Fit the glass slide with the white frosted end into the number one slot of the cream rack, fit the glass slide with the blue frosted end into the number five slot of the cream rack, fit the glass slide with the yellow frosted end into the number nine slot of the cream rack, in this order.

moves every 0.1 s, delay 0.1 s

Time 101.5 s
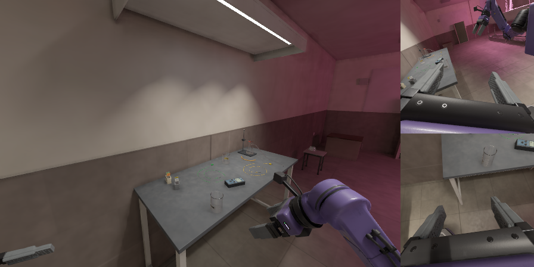C513 R548591345461573556575491565094e611616283 L419591309591507541535543417094e386559208

hold
B503500500
B511500499
B521500499
B531500498
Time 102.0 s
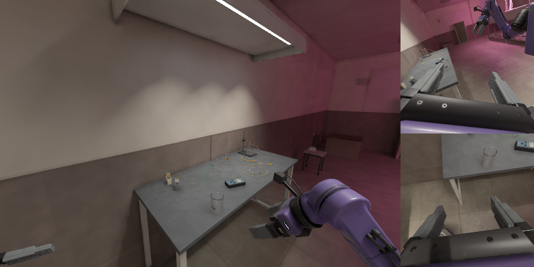C512 R547591345461573556575491565094e610616284 L419590309591507542535544417094e385559209

B541500498
B550500497
B556500496
B561500496
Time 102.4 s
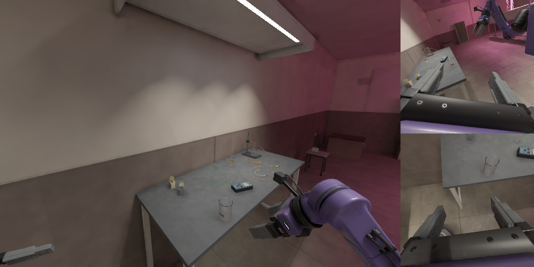C512 R548591345461573556575491565094e611616284 L419590309591507542535544417094e386559208

B565500496
B567500496
B567500495
B566500496
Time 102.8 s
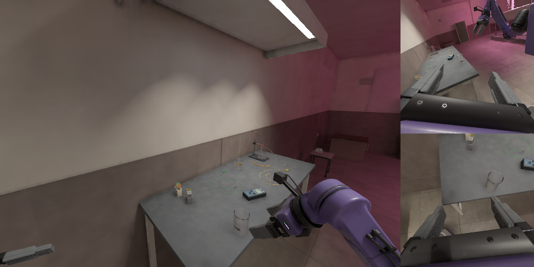C513 R548591345461573556575491565094e611616283 L419591309591507541535543417094e386559208

B562500496
B557500496
B550500496
B542500497
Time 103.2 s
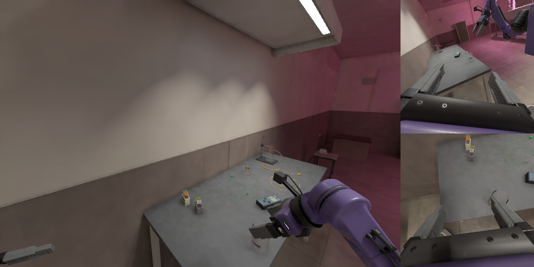C513 R548591345461573555575491565094e612616283 L419591308591507541535543417094e386559208

B533500498
B523500499
B512500500
hold
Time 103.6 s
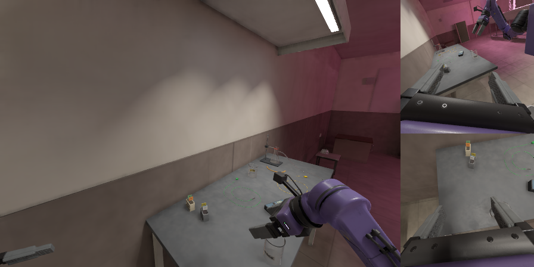C513 R548591345461574555575491565094e612616282 L419591308591507541535543417094e387559207

hold
hold
hold
hold
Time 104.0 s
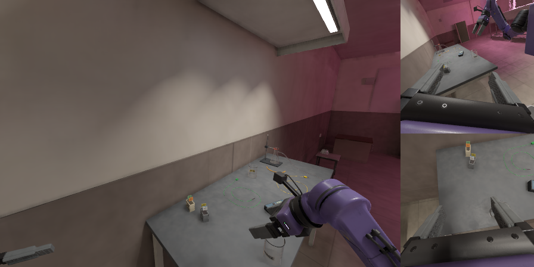C513 R548591345461573556575491565094e611616283 L419590309591507541535543417094e386559208

hold
hold
hold
R496500505500500500460
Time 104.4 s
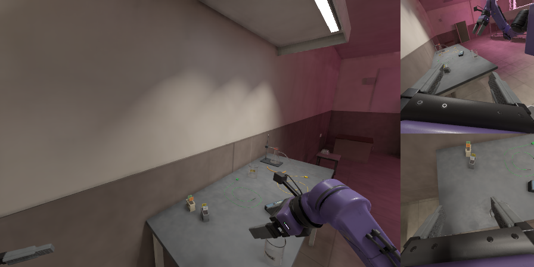C513 R548591345461573556575491565094e611616283 L419590309591507541535543417094e386559208

R491502513500501500460
R483503526501503501460
R476505537502506503486
R469507545504509504500
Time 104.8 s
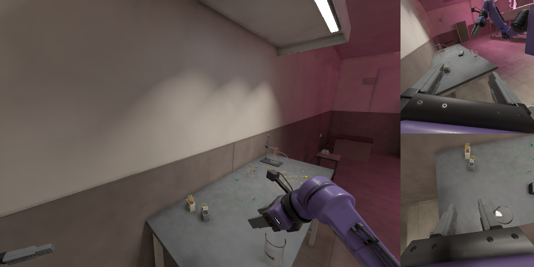C513 R541592355462572558579492561040e611614289 L419591309591507542535543417094e386559208

R465510550505512505500
R464511552506513505500
R464513552506514506500
R464515551506514506500
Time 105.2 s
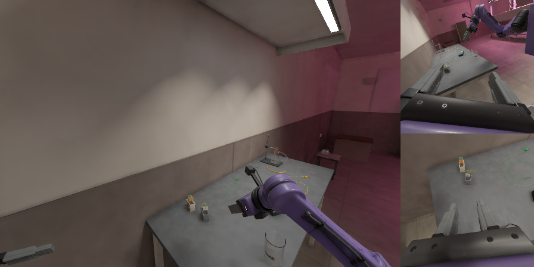C513 R530596371467567566587494549040e609606301 L419591309591507542535543417094e386559208

R465517551506514506500
R466519550506513506500
R467522549506513506500
R470525546506511505500
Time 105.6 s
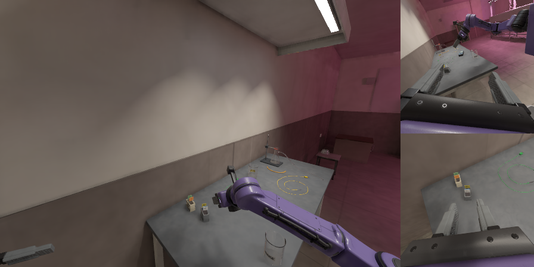C513 R518603390475561575594497533040e603594313 L419591309591507542535543417094e386559208

R475526541505509504500
R483523530503506503500
R490517520
R496510509
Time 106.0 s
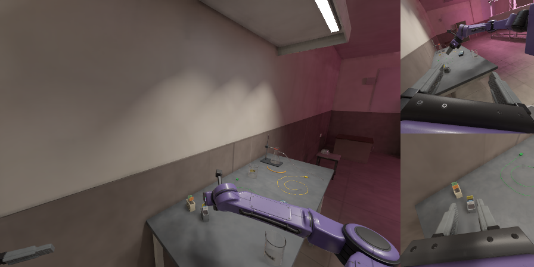C513 R510612402480557580597500525040e597587321 L419591309591507542535543417094e386559208

R499504503
hold
hold
hold
R499505504
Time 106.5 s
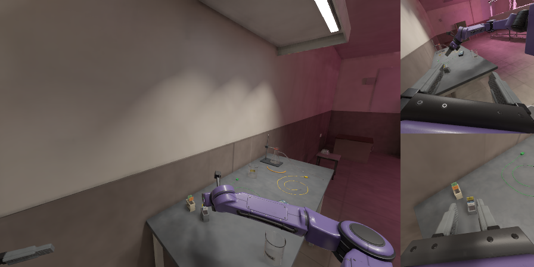C513 R510612403480557580597500525040e596587321 L419591309591507541535543417094e386559208

R499510508
R497521516
R496530522
R495536527
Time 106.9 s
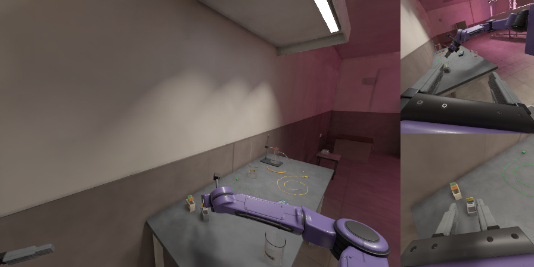C513 R509619408480557580597500525040e594585324 L419591309591507541535543417094e386559208

R496536527
R497529521
R498520514
R499510507
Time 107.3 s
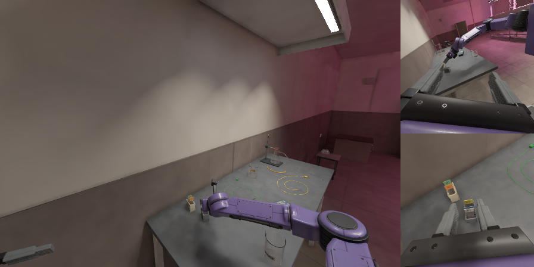C513 R508630416480557580597500525040e589583327 L419591309591507542535543417094e386559208

hold
hold
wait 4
R499503502
R498507505
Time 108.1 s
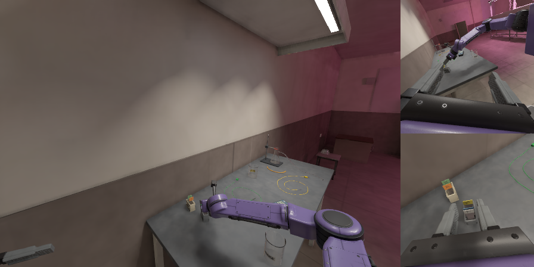C513 R508631417479557580597500525040e588583328 L419591309591507541535543417094e386559208

R498510506
R498510506
R499507503
hold
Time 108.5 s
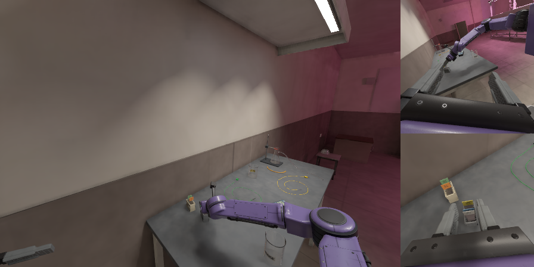C513 R507634419480557580597500525040e586583329 L419591309591507541535543417094e386559208

R500501500
hold
R500500500500499500497
hold
R500500500500500500500
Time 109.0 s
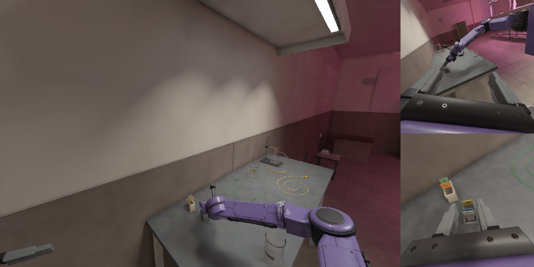C513 R507635419479557580597500526040e586583329 L419591309591507541535543417094e386559208

hold
hold
R500500500500500500497
hold
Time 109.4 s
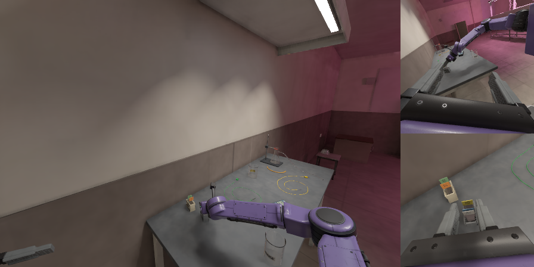C513 R507635419479557580597500525034e586583329 L419591309591507541535543417094e386559208

R500499500500500500497
hold
R500499500500500500497
hold
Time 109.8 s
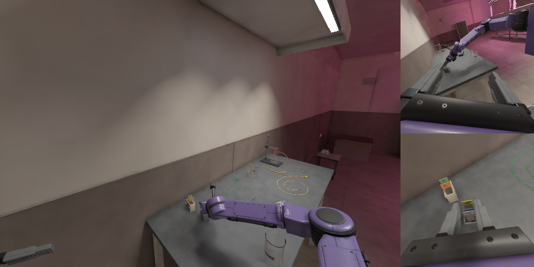C513 R507635419479557580597500525028e586583329 L419591309591507541535543417094e386559208

R500500500500500500497
hold
R500500500500500500497
hold
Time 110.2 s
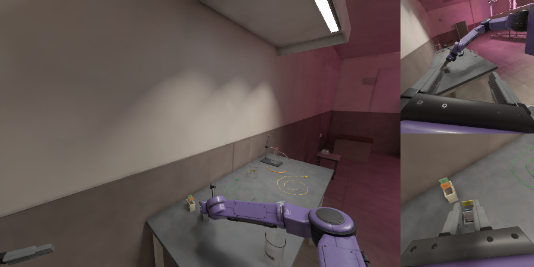C513 R507635419479557580597500525024e586583329 L419591309591507541535543417094e386559208

hold
R500500499500500500497
hold
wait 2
R500495500
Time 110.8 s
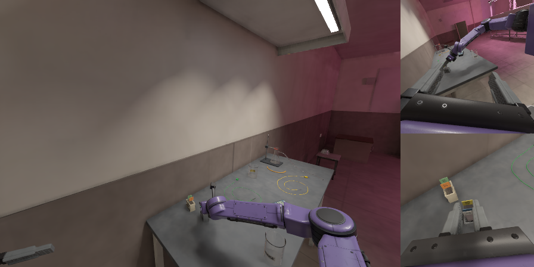C513 R507635419479557580597500525024e586583329 L419591309591507541535543417094e386559208

R500488500
R500475500
R500463500
R500451500
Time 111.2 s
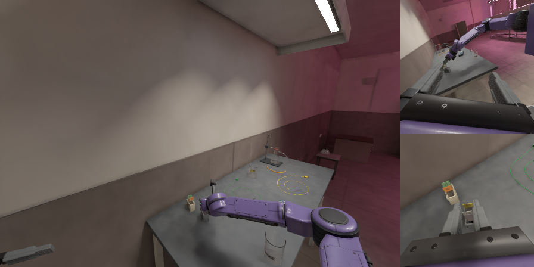C513 R507627419479557580597500525024e587582328 L419591309591507541535543417094e386559208

R499446500
R496450503500499500500
R491460508500497500500
R482476517500494500500
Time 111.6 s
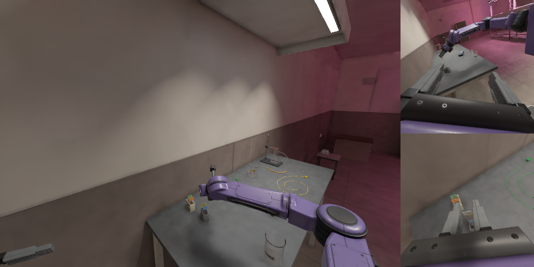C513 R505609421477557579596500527024e587578328 L419591309591507541535543417094e386559208

R471492525500491500500
R464510531500488500500e467491517
R463524532501487500500
R469534527501488500500
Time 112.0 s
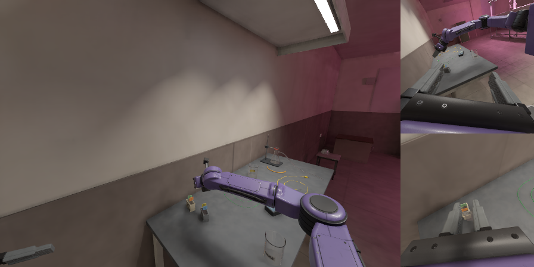C513 R495611430468557576592500539024e576574334 L419591309591507542535543417094e386559208

R478536519501490500500
R488531510500493501500
R496522504
R500512501
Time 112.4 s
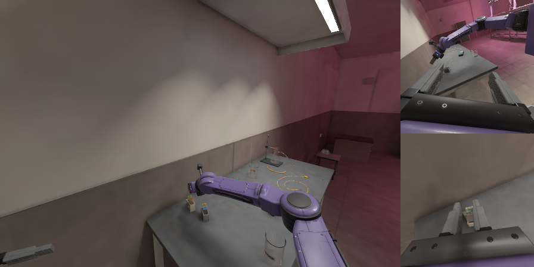C513 R489622435461557572588500547024e569576337 L419591309591507542535543417094e386559208

R500505499
hold
hold
hold
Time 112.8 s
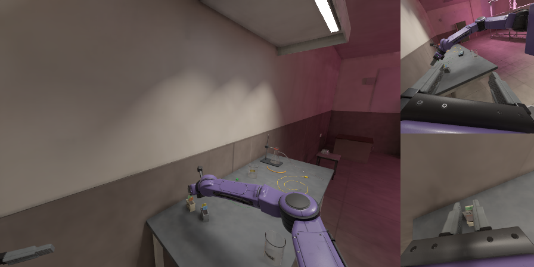C513 R489623435461557572588500548024e569576337 L419591309591507541535543417094e386559208

hold
R500500500
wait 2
R500501500
R500502501
R500504501
R500505501
R500505500
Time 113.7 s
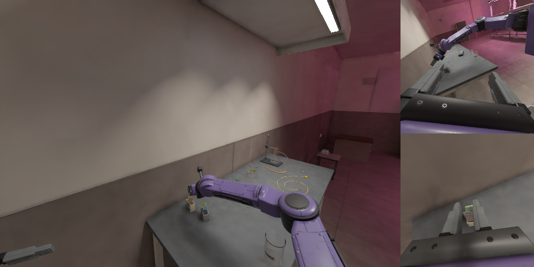C513 R489624435461557572588500548024e568577337 L419591309591507541535543417094e386559208

R500506500
R500506500
R500507500
R500507500
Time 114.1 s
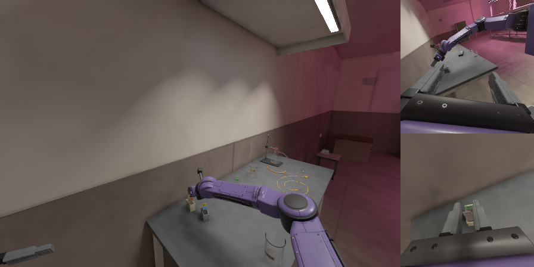C513 R489627435461557572588500548024e568577337 L419591309591507541535543417094e386559208

R500507500
R500507500
R500507500
R500507499
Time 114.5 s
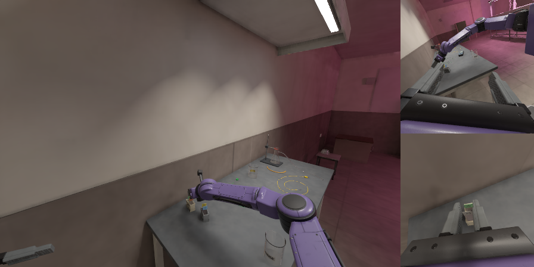C513 R489629435461557572588500548024e567578338 L419591309591507541535543417094e386559208

R500507499
R500507500
R500507500
R500507500
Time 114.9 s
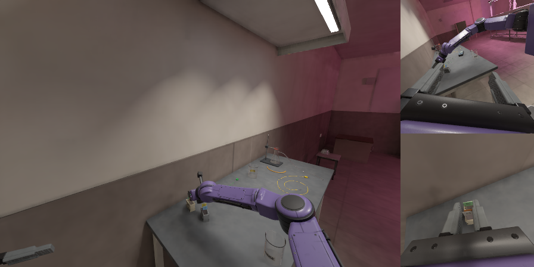C513 R488632435461557572588500548024e567579338 L419591309591507541535543417094e386559208

R500507500
R500506500
R500506500
R500505499
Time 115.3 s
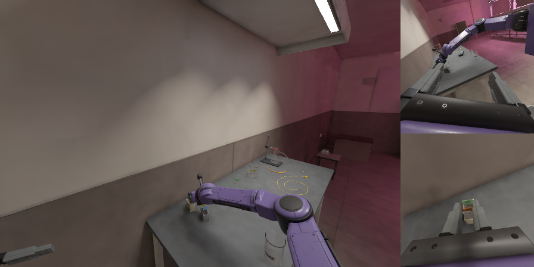C513 R488634435461557572588500548024e567579338 L419591309591507541535543417094e386559208

hold
hold
hold
R500501500500500500515
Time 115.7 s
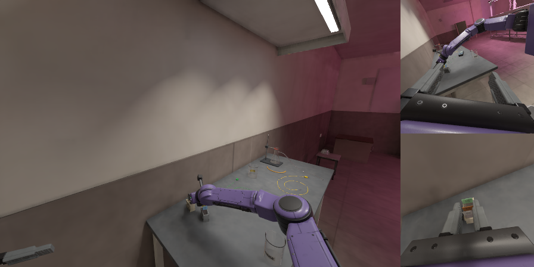C513 R488635435461557572588500548024e567580338 L419591309591507541535543417094e386559208

hold
hold
R500499500
hold
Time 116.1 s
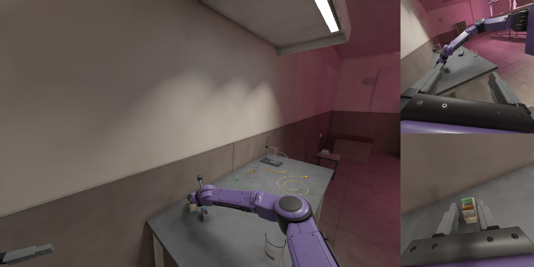C513 R488635435461557572588500548039e566580338 L419591309591507541535543417094e386559208

hold
hold
R500493500e503501499
R502486498
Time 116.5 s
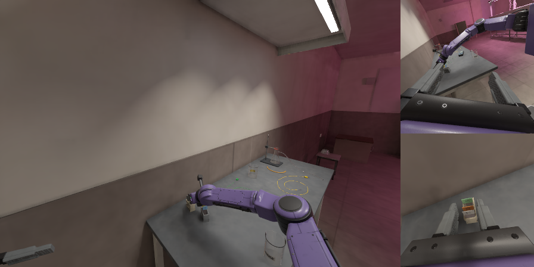C513 R488634435461557572588500548039e567580338 L419591309591507541535543417094e386559208

R510479489500504500500
R519475479500508500500
R531479467500512500500
R538487461500514500500
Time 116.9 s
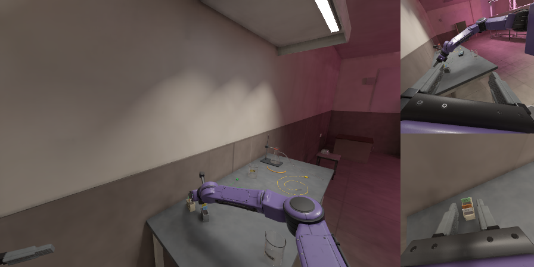C513 R494627429466557575591500541039e576579335 L419591309591507541535543417094e386559208

R538499463500514500500
R532509472500512500500
R521515486500508499500
R511517497
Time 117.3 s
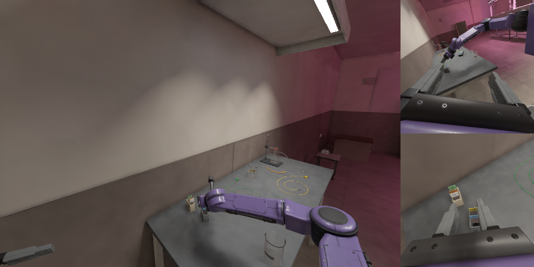C513 R506629418478556580597500526039e587583329 L419591309591507541535543417094e386559208

R504512501
hold
hold
hold
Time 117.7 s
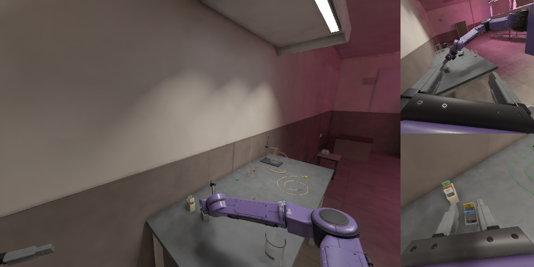C513 R507631418479557580597500526039e587583329 L419591309591507541535543417094e386559208

R500500500
hold
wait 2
R500503502
R499506505
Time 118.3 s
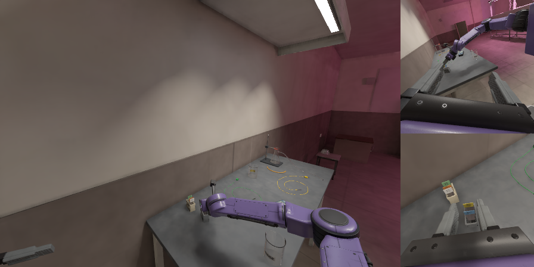C513 R507631419479557580597500526039e587583329 L419591309591507541535543417094e386559208

R498509506
R498510505
R499507503
hold
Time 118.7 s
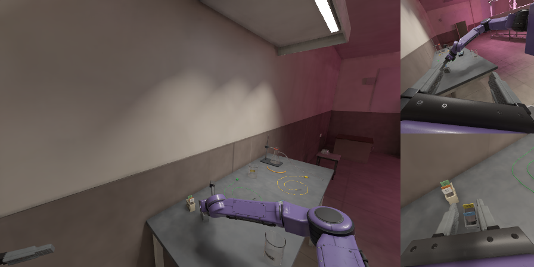C513 R507635420479557580597500526039e585583330 L419591309591507541535543417094e386559208

hold
hold
R500500500500500500497
hold
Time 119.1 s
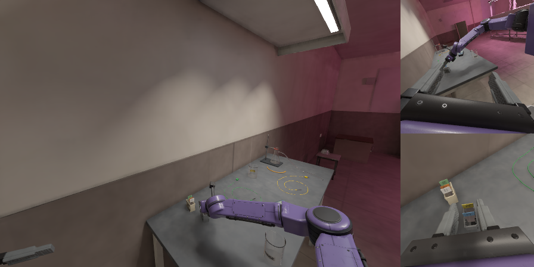C513 R507635421479557580597500526036e585583330 L419591309591507541535543417094e386559208

R500500500500500500497
hold
R500500500500500500497
hold
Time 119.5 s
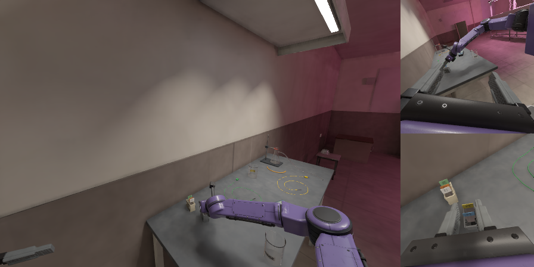C513 R507635421479557580597500526030e585583330 L419591309591507541535543417094e386559208

R500500500500500500497
hold
R500500499500500500497
hold
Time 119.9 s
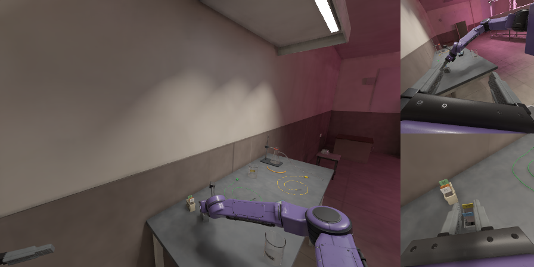C513 R507635421479557580597500526025e585583330 L419591309591507541535543417094e386559208

R500500500500500500497
hold
hold
hold
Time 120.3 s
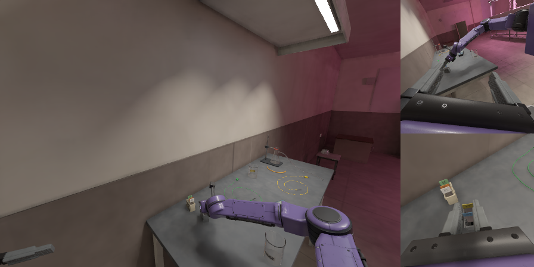C513 R507635421479557580597500526024e585583330 L419591309591507541535543417094e386559208

R500494500
R500486500
R500472499
R500461499
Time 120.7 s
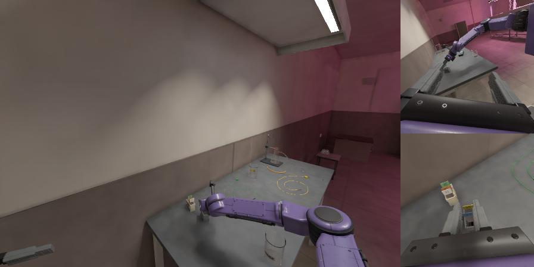C513 R507631421479557580597500526024e585582330 L419591309591507541535543417094e386559208

R499451500e504497497
R497448503500499500500
R488454512500496500500
R477464522500493500500
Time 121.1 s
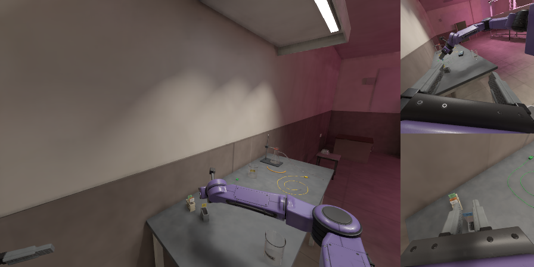C513 R505613422478557579596500527024e585580330 L419590309591507541535543417094e386559208

R465479532500489500500
R458493538500487500500
R458510538500487500500
R464523533501488501500
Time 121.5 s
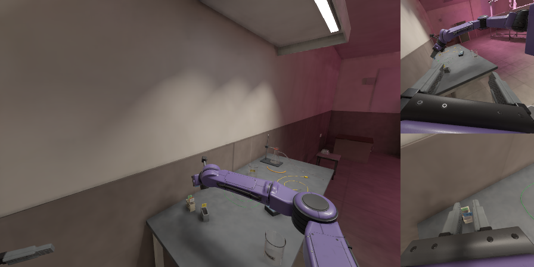C513 R492609435467558575591500541024e571574336 L419591309591507542535543417094e386559208

R477532522501492501500
R489533512501495501500
R497529504e494512504
R500522500
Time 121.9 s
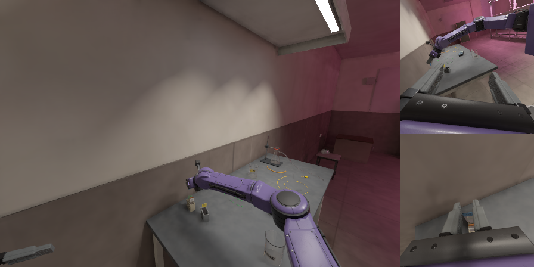C513 R486620440461557572588500548024e563576339 L419591309591507542535543417094e386559208

R500513499
hold
R500502500
hold
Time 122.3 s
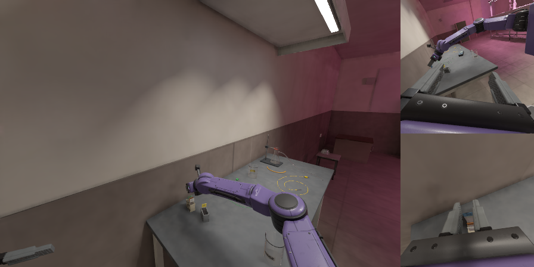C513 R486624440460557572588500548024e563578339 L419591309591507541535543417094e386559208

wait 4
R500501500
R500503500
R500505500
R500506500
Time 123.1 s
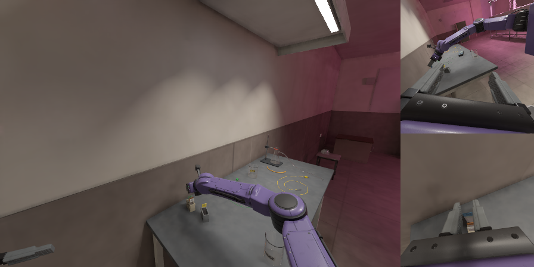C513 R486624440460557572588500548024e562578339 L419591309591507541535543417094e386559208

R500506500
R500506500
R500507500
R501507500
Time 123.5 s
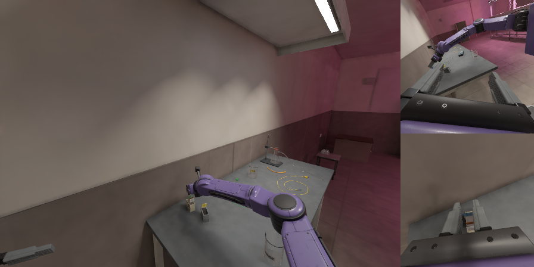C513 R486627441460557572588500548024e562579339 L419591309591507541535543417094e386559208

R501507500
R500507499
R500507499
R500507499
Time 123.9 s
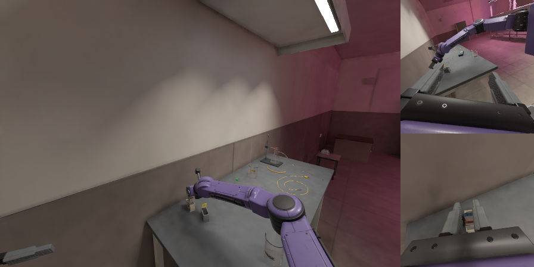C513 R486629440460557572588500548024e562580339 L419591309591507541535543417094e386559208

R500507500
R500507500
R500507500
R500506500
